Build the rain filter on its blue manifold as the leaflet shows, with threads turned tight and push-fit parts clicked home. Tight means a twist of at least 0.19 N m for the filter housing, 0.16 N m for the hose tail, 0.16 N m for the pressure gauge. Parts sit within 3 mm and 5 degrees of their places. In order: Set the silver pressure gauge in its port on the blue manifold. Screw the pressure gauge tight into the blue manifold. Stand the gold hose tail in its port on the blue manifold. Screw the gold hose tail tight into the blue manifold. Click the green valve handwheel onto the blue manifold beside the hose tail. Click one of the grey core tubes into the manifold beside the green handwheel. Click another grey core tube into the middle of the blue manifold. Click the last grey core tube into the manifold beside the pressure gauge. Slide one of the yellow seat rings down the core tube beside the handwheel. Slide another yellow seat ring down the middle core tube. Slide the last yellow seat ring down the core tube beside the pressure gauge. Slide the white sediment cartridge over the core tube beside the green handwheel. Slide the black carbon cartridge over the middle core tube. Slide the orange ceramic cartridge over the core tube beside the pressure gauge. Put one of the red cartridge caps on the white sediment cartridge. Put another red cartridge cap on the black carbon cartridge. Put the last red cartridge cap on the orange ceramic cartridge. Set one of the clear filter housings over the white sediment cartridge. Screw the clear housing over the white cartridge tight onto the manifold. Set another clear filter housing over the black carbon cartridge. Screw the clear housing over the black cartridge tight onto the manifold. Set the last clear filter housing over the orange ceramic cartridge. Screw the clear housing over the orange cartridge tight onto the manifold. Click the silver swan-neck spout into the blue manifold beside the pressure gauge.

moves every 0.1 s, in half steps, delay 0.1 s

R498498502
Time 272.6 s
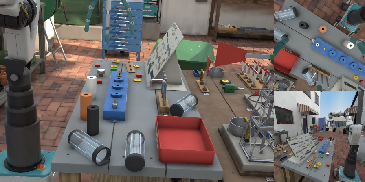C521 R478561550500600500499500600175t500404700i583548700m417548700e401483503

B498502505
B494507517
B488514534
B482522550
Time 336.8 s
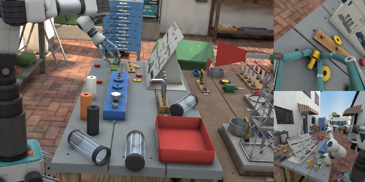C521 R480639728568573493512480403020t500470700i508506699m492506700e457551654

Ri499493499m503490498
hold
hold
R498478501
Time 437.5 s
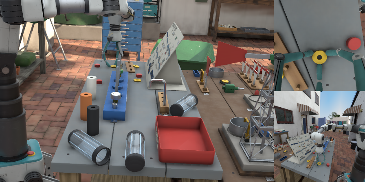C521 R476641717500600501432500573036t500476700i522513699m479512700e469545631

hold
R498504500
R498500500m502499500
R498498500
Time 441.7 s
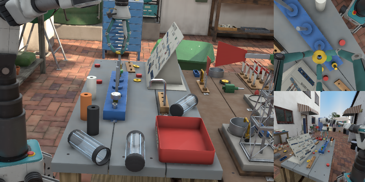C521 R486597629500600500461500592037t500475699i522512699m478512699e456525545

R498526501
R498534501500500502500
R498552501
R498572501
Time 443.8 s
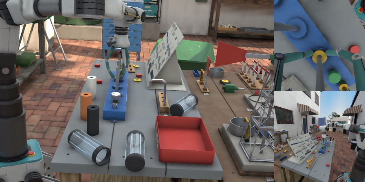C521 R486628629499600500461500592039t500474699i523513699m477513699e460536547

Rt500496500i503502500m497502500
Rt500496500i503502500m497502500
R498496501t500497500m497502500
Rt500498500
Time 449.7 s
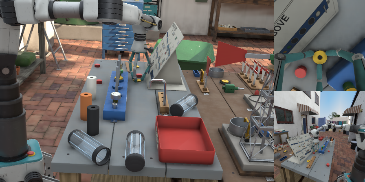C521 R509641661500600500403500478036t500477700i522513699m479513700e475545582

R496482501
R496464501
R498434501
R498402501
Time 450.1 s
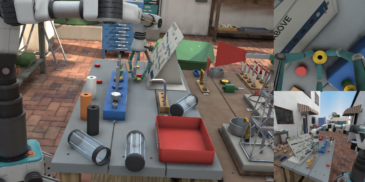C521 R509637661500600500403500478036t500477700i522513699m479513699e474543582

R494378492
R487366476
R477370451e477442443
R467384426
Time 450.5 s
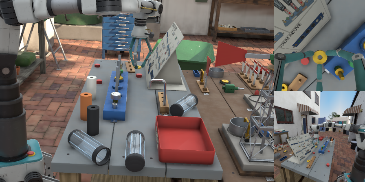C521 R508618659500600500403500478036t500477700i522513699m479513699e472535577

R456404403
R449420389
R447430380
R448432378
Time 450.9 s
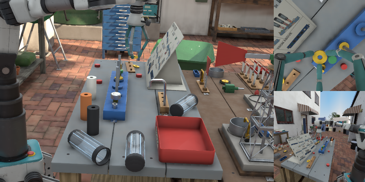C521 R501604642501600501403501478036t500477700i522513699m479513699e465529560

R446434377
R446434377
R445438379
R447442380
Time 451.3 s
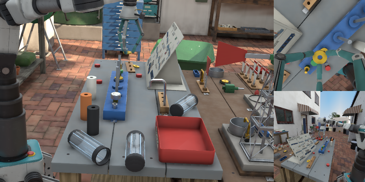C521 R493594623501600501403501478036t500477700i522513699m479513699e455530542

R452464393
R461498414
R473528444
R483546469e475526469
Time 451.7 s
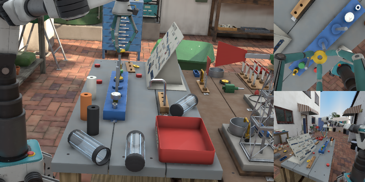C521 R487591607500600501403501478036t500477700i522513699m479513699e446535530

R491542487e484512482
Ri498497500e492510490
hold
hold
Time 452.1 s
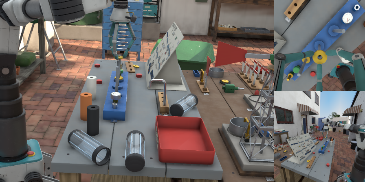C521 R486597605500600500403500477036t500477700i523512700m479513699e445536528

Ri496499499
R498498501
hold
R499502504
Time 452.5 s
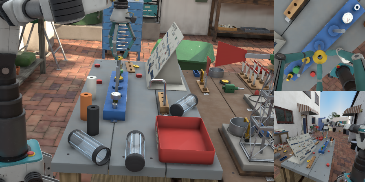C521 R486597605500600500403500478036t500477700i522513700m479513699e445536528

R499506504500500502500
R499512504
R500514502
R498518501
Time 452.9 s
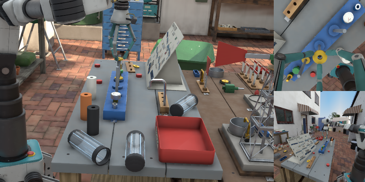C521 R486599606499600500403499478036t500477700i522513699m479513699e445537528

R498526501
R498548501
R498570501
R498592501
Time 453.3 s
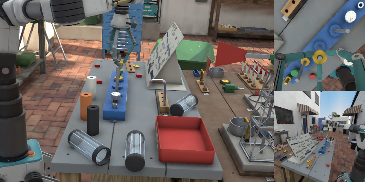C521 R486605606499600500403499478036t500477700i522513699m479513699e445539528

R496600501e498526491
R496600501e499522494
R496590501e500518498
R498572501
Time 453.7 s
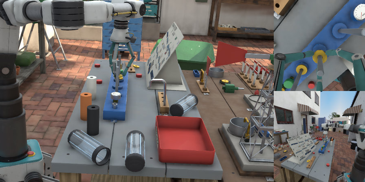C521 R486621606499600500403499478036t500477700i522513699m479513699e446542528

R498550501
R498528501
hold
hold
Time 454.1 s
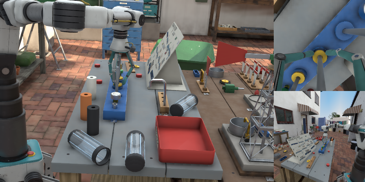C521 R486628606499600500403499478036t500477700i522513699m479513699e446544528

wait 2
Rt500501500i498499500m501498500
Rt500501500i500500501m500500501
R498496501t500499500i501501500m499501500
Rt500498500i501501500m499501500
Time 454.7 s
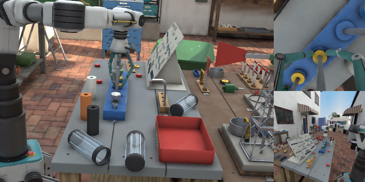C521 R486628606499600500403499478037t500477700i523513700m478513700e446544528

Rt500497500i502501499m498501499
Rt500497500i503501500m497502500
Rt500491500i507504500m493504500
Rt500488500i510506500m490505500
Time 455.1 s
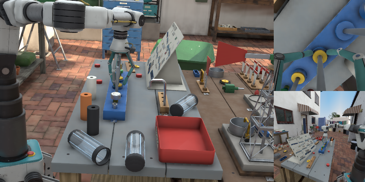C521 R486628606499600500403499478046t500472700i526515700m475515700e446544528

Ri507504500m492504500
hold
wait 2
R498488501
R498470501
